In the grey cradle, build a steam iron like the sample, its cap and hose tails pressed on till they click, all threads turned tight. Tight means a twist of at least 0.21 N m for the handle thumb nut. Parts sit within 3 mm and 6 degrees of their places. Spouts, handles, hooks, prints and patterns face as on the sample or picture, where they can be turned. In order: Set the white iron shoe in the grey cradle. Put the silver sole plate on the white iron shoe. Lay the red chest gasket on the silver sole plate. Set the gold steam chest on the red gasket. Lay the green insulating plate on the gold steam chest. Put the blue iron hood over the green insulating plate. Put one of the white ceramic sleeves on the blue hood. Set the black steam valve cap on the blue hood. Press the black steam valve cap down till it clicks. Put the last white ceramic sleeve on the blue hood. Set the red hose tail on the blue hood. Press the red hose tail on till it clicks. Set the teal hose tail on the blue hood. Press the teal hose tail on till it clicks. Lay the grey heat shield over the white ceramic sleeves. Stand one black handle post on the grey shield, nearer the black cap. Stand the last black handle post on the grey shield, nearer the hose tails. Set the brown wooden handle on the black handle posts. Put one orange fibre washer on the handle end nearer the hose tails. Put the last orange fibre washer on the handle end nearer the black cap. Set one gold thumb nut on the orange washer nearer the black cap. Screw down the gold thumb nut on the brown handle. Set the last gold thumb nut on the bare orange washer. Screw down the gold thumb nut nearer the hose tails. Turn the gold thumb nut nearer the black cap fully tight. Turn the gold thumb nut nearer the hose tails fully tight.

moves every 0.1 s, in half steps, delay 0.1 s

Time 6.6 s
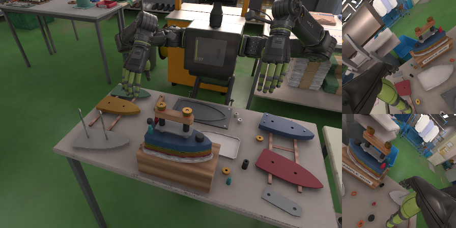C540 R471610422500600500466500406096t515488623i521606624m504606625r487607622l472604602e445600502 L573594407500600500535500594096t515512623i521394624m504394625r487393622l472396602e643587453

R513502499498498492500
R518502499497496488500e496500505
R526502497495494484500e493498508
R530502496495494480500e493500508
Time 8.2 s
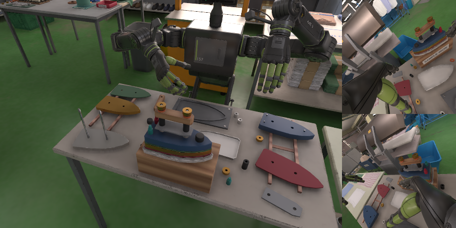C540 R512598422592538494484524404096t515488623i521606624m504606625r487607622l472604602e437603511 L573594407500600500535500594096t515512623i521394624m504394625r487393622l472396602e643587453

R498434497524518410500e484512523
R474436487527522408500e483512526
R451440480530526404500e485508525
R434454474534530404500e486506524
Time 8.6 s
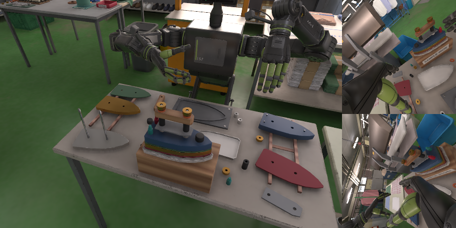C540 R510582420594473481496549413096t515488623i521606624m504606625r487607622l472604602e434605516 L573594407500600500535500594096t515512623i521394624m504394625r487393622l472396602e643587453

R424468468537530404500e490510518
R429482465538528406500
R449498465538526411500e503500494
R480508465539522419500e511494480
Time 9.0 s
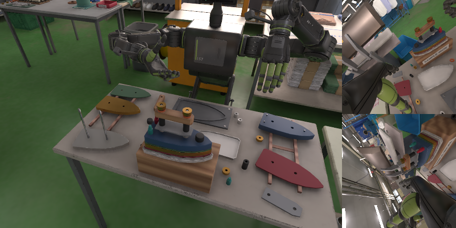C540 R493575411550429450521565427096t515488623i521606624m504606625r487607622l472604602e432606520 L573594407500600500535500594096t515512623i521394624m504394625r487393622l472396602e643587453

R510522466544516428500e519488468
R532536472546514436500e527482459
R546554480550514443500e530480457
R545568490556516449500e531482459
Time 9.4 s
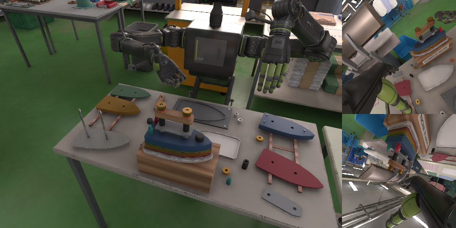C540 R494582403505435424549568445096t515488623i521606624m504606625r487607622l472604602e436604514 L573594407500600500535500594096t515512623i521394624m504394625r487393622l472396602e643587453

R531574501558518452500
R503572510560524451500
R469562518558532448500
R439548526555540443500
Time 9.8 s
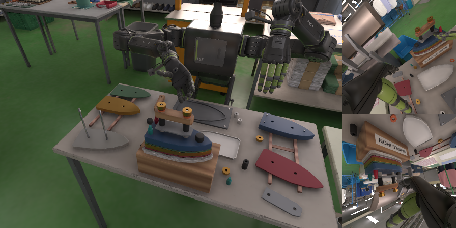C540 R497599402474477406567565465096t515488623i521606624m504606625r487607622l472604602e441600507 L573594407500600500535500594096t515512623i521394624m504394625r487393622l472396602e643587453

R422534536550544438500
R418526546548546435500
R425518553546546436500e481486532
R439512561543544438500e482484533
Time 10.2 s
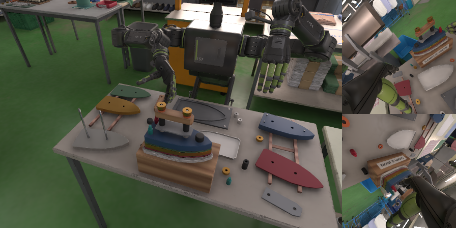C540 R480609411447530421582543461096t515488623i521606624m504606625r487607622l472604602e439598511 L573594407500600500535500594096t515512623i521394624m504394625r487393622l472396602e643587453

R454506568540540442500e482490533
R467500570538536443500e483496531
R477494571536532447500e485494530
R486490571536528451500e487494529
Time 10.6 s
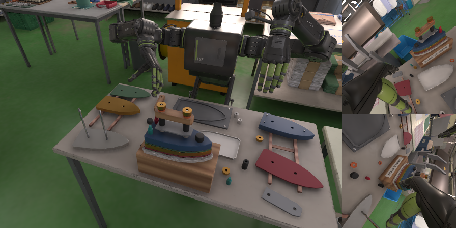C540 R471612426451573451582520447096t515488623i521606624m504606625r487607622l472604602e435596518 L573594407500600500535500594096t515512623i521394624m504394625r487393622l472396602e642587453

R494484569534522455500
R498478564530520460500
R501476562527516463500
R501476557525514467500
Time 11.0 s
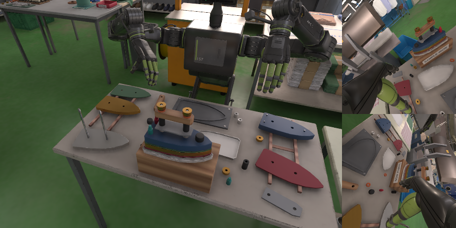C540 R470610442473594478577507437096t515488623i521606624m504606625r487607622l472604602e432595524 L573594407500600500535500594096t515512623i521394624m504394625r487393622l472396602e643587453

R502476552523510472500
R504476546521508476500
R505476541517506478500
R504478535515504482500
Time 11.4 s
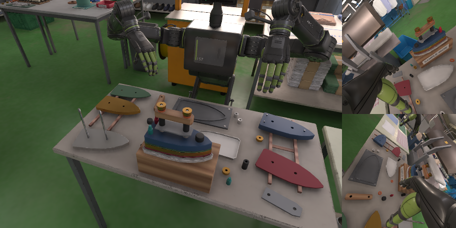C540 R471605453493600495573502432096t515488623i521606624m504606625r487607622l472604602e430595528 L573594407500600500535500594096t515512623i521394624m504394625r487393622l472396602e643587453

R503482529511504487500e496494514
R501486522508504490500
R502490515506502494500
R501494509502500496500
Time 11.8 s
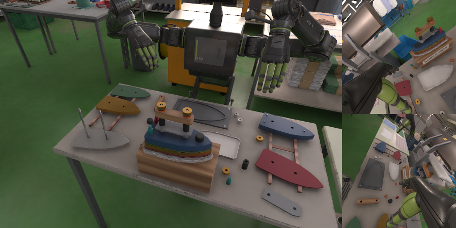C540 R472602459502600503572500430096t515488623i521606624m504606625r487607622l472604602e429594531 L573594407500600500535500594096t515512623i521394624m504394625r487393622l472396602e643587453

hold
hold
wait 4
R502498503
hold
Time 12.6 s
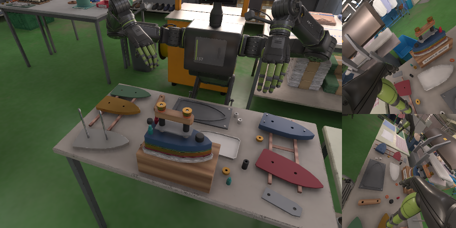C540 R472602460503600503572500430096t515488623i521606624m504606625r487607622l472604602e429594531 L573594407500600500535500594096t515512623i521394624m504394625r487393622l472396602e643587453

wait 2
Li500499500
Lt500505498i500493497m500497498r500499500
Lt500513493i500485492m500489494r500493496l500497498
Lt500519488i500480487m500483489r500487492l499491494
Lt500519487i500482486m500483488r500484489l498483486
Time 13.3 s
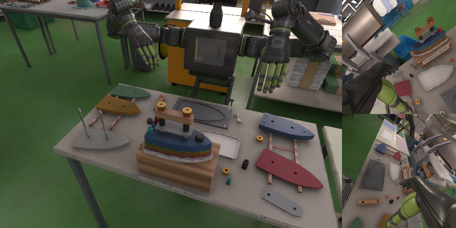C540 R472602460503600503572500430096t515488623i521606624m504606625r487607622l472604602e429594531 L573594407500600500535500594096t515517621i521389622m504390623r487391621l472395602e643587453

Lt498512489i500489490r500484488l498483484
Lt500506493i500494493m500492493
Lt500502497r500493494l499494493
hold
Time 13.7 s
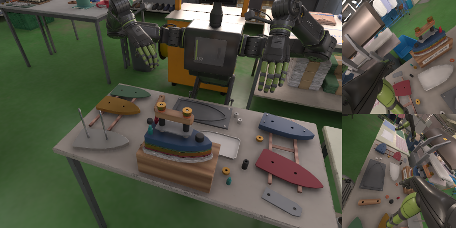C540 R472602460503600503572500430096t515488623i521606624m504606625r487607622l472604602e429594531 L573594407500600500535500594096t514536607i521371609m504373611r487372607l470377586e643587453

L498502501t500495505i500504504m500505504r500506505l501503504
L494514501m500505504r500506505
L484530500500502500500i500505504m500505504r500506505l501504505
L474548499t500497503i500504503m500503503l501503503
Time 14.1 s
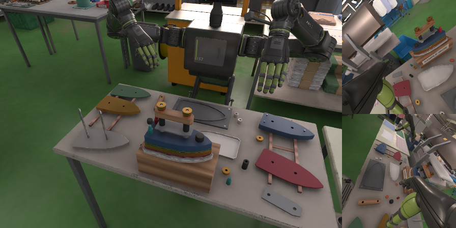C540 R472602460503600503572500430096t515488623i521606624m504606625r487607622l472604602e429594531 L572595407500600500535500594096t515533610i521373610m504374612r487374609l470378587e643588453

L465564500498502501500
L457578497498502501500i500501500m501500500
L454586497498502501500t500492504i500505503m500503501
L452588498498504501500t500499500i500499500m500501500
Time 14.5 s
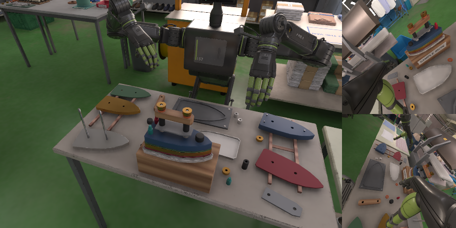C540 R472602460503600503572500430096t515488623i521606624m504606625r487607622l472604602e429594531 L565609406500600500536500593096t515530613i521377613m504377614r487376611l471381590e641593450

L451588499t500494503i500503502m500503501e482528485
L451588496498502501500t500504498i500499499m500499500
L452586498498502501500t500499500i500502501m500499500
L452586498498504501500t500504498i500498499
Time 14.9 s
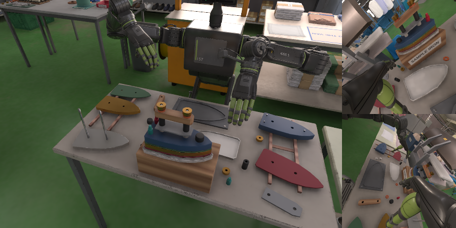C540 R472602460503600503572500430096t515488623i521606624m504606625r487607622l472604602e429595531 L554629405499600499538501593096t515525615i521380614m504379615r487376611l471381590e637600447

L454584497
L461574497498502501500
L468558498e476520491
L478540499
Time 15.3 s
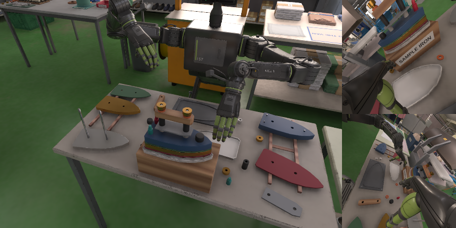C540 R472602460503600503572500430096t515488623i521606624m504606625r487607622l472604602e429595531 L544647404499600498540502592096t515529613i521378613m504378615r487376611l471381590e631608443

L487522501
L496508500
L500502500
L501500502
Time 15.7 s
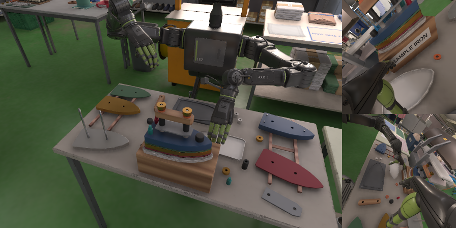C540 R472602460503600503572500430096t515488623i521606624m504606625r487607622l472604602e429595531 L541653404499600498540503592096t515529613i521378613m504378615r487376611l471381590e628610442

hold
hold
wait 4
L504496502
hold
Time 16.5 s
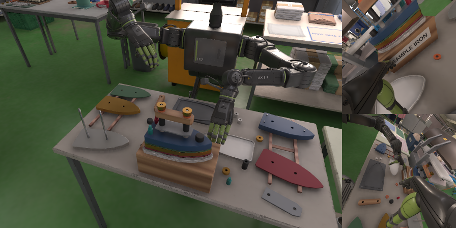C540 R472602460503600503572500430096t515488623i521606624m504606625r487607622l472604602e429595531 L541654404499600498540503592096t515529613i521378613m504378615r487376611l471381590e628610442

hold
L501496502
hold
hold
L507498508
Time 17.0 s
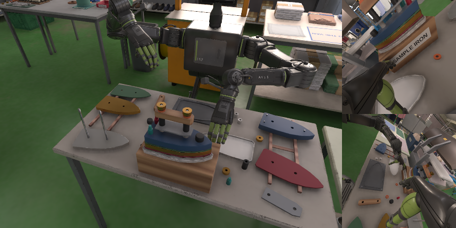C540 R472602460503600503572500430096t515488623i521606624m504606625r487607622l472604602e429595531 L541653404499600498540503592096t515529613i521378613m504378615r487376611l471381590e628610442

L515498517
L526500529
L539500535
L551498519
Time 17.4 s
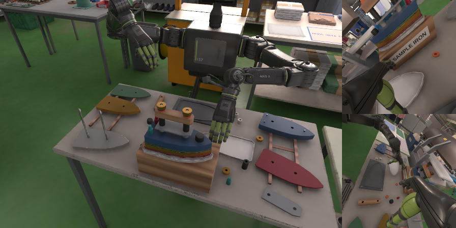C540 R472602460503600503572500430096t515488623i521606624m504606625r487607622l472604602e429595531 L544653407499600498540503592096t515529613i521378613m504378615r487376611l471381590e631610443

L555498491
L540500465
L518500452
L505498458
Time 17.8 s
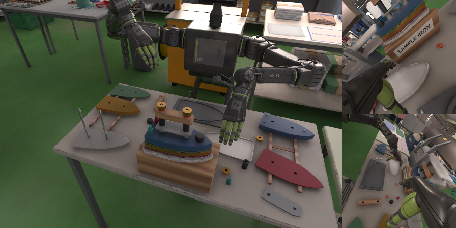C540 R472601460503600503572500430096t515488623i521606624m504606625r487607622l472604602e429595531 L554654406499600498540503592096t515529613i521378613m504378615r487376611l471381590e640611447

L502498471
L501498486e494496497
L500498493e500492500
Le500496500
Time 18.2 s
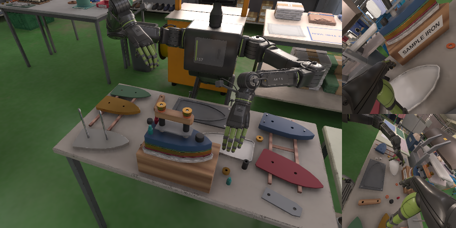C540 R472602460503600503572500430096t515488623i521606624m504606625r487607622l472604602e429594531 L554654399499600498540502592096t515529613i521378613m504378615r487376611l471381590e639611446

hold
hold
hold
hold
L499510503t500498501r500502502l500501502
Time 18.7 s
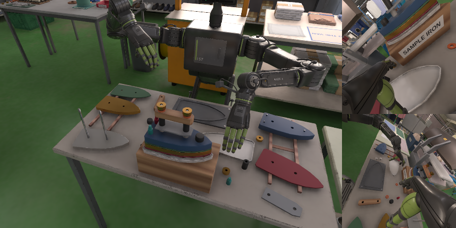C540 R472602460503600503572500430096t515488623i521606624m504606625r487607622l472604602e429595531 L554654399499600498540503592096t515529613i521378613m504378615r487376611l471381590e639611446

L500526504t500491505i500504502m500502501
L500536504500498500500t500496502i500502501m500501500r500502501
L501536502t500489505i500506503m500503501
L499532503t501482507i500509504m500505502l500499499
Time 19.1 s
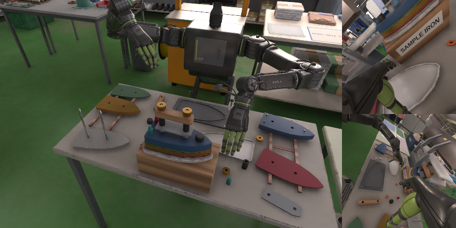C540 R472602460503600503572500430096t515488623i521606624m504606625r487607622l472604602e429595531 L554659399499600498539503592096t515523616i521380614m504379615r488378613l472383593e639613446

L501524502t501481507i500509504m500505502
L501514502t500506497i500497499m500498500
L501506502t500518492i500492497
Lt500520491i500492497
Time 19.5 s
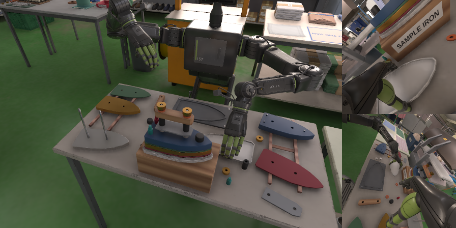C540 R472602460503600503572500430096t515488623i521606624m504606625r487607622l472604602e429595531 L554664399499600497539503592096t515510622i521386617m504383617r488379612l472383593e639616446

Lt500509495m500499500
Lt500502499i500499500
Li500501500
hold
hold
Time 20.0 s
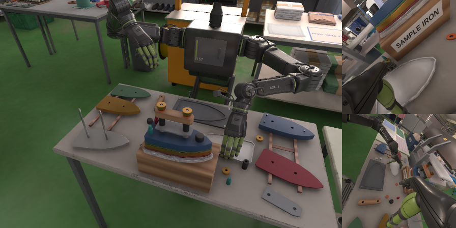C540 R472602460503600503572500430096t515488623i521606624m504606625r487607622l472604602e429595531 L554665399499600498539503592096t515527614i521380615m504379616r488379612l472383593e639616446

L499498494
L498498489
L498498492500502500500
L498498497
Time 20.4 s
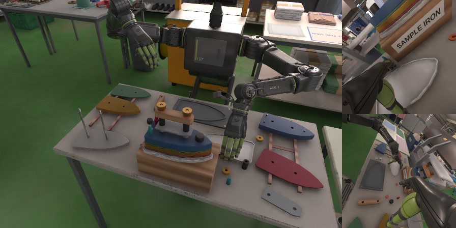C540 R472602460503600503572500430096t515488623i521606624m504606625r487607622l472604602e429595531 L554665398499600498539503592096t515527614i521380615m504379616r488379612l472383593e638616446

hold
hold
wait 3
Lt500492505i500511507m500512508r500511508l500512509
Lt500487508
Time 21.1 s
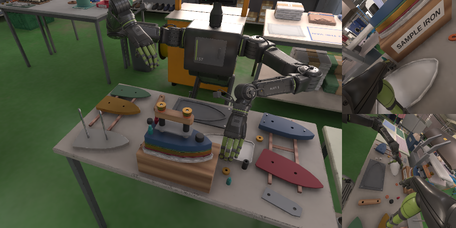C540 R472602460503600503572500430096t515488623i521606624m504606625r487607622l472604602e429595531 L553665397499600498540503592096t515527614i521380615m504379616r488379613l472384593e638616446

Li500511507m500512507r500512507l500511508
Li500508505r500507503
Lt500495502i500504502m500501500r500501500
Lt500489504i500501500m500502500r500501500
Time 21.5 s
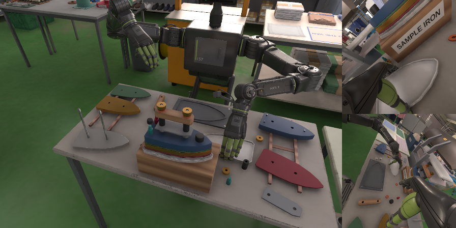C540 R472602460503600503572500430096t515488623i521606624m504606625r487607622l472604602e429595531 L553665397499600498540503592096t516519621i521391623m504390624r487391621l472398603e638616446

Lt499483505i500502500m500503500r500501500
Lt500479506i500505501m500505501
Li500507502r500503501
Lm500506501
Lt499482505
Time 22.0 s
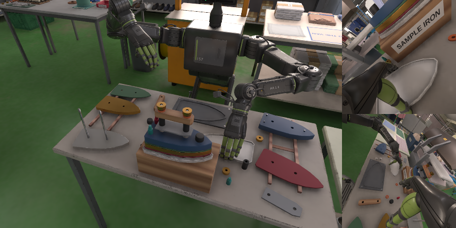C540 R472602460503600503572500430096t515488623i521606624m504606625r487607622l472604602e429595531 L553665397499600498540502592096t516516622i521391622m504390624r487389620l472397603e638616446

hold
hold
L503486501
L502466503500500500500
L501444513500506500500
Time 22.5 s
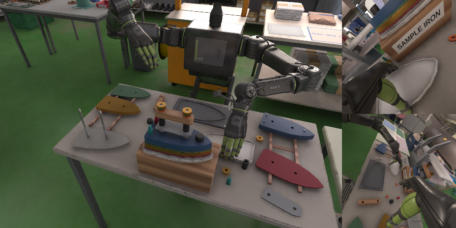C540 R472602460503600503572500430096t515488623i521606624m504606625r487607622l472604602e429595531 L553663397499600498540502592096t516515622i521391622m504390624r487389620l472397603e638616446

L501432525500516500500e510468506
L502444538498526501500e523474512
L503466549498532501500
L504486554500536500500t498484504m500507501r501504501
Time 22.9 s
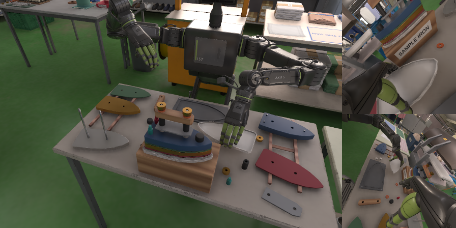C540 R472602460503600503572500430096t515488623i521606624m504606625r487607622l472604602e429595531 L553652403499600498552502585096t516515622i521391622m504390624r487389620l472397603e641610447

L502492555500538500500
L502498555500536500500
L502498555500536500500
L502498555502536499500
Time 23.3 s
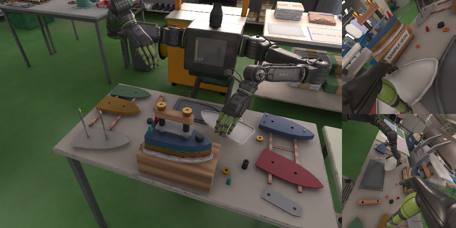C540 R472602460503600503572500430096t515488623i521606624m504606625r487607622l472604602e429595531 L554651415498600498573503568096t515515622i521391622m504390624r488389620l472397603e647611451

L502496555502536499500
L502496555501538502500
L502498555501538502500
L502498555502536499500e512494509
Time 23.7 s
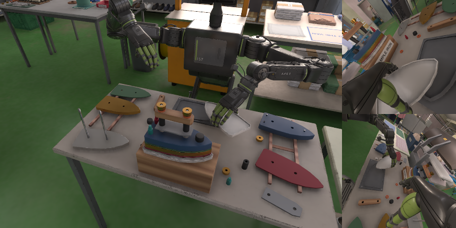C540 R472602460503600503572500430096t515488623i521606624m504606625r487607622l472604602e429595531 L554651426498600499589503545096t515515622i521391622m504390624r488389620l472397603e651612453

L502496555502536499500e508494507
L500496551500536500500
L499498547500536500500
L500498544500536500500
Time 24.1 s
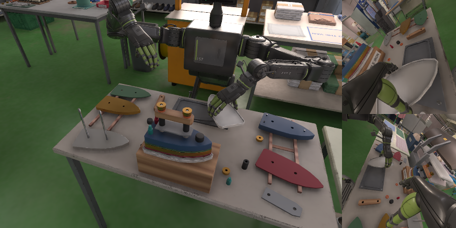C540 R472602460503600503572500430096t515488623i521606624m504606625r487607622l472604602e429594531 L554651438498600499598502519096t515515622i521391622m504390624r488389620l472397603e653612455

L499496542500536500500
L495498540500536500500
L494498538502538499500
L494498534502538499500
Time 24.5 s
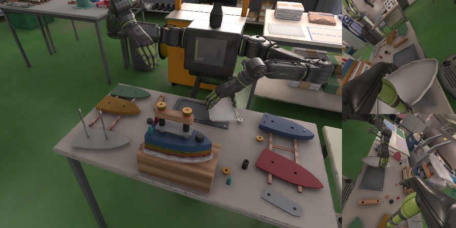C540 R472602460503600503572500430096t515488623i521606624m504606625r487607622l472604602e429595531 L553651446498600500600502491096t515515622i521391622m504390624r488389620l472397603e653613455

L494496529500536500500
L493496527500536500500
L492496526500536500500
L491498524500536500500
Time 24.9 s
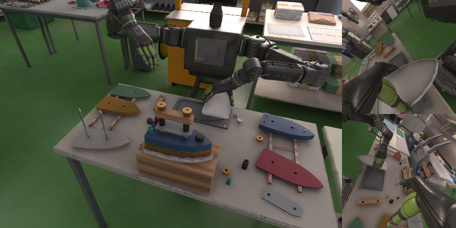C540 R472602460503600503572500430096t515488623i521606624m504606625r487607622l472604602e429595531 L552650452498600501593502464096t515515622i521391622m504390624r488389620l472397603e649614452

L491498519500536500500t499485504i499507502r500505502e471498482
L490496518502536499500
L487496514502536499500
L486496513500536500500
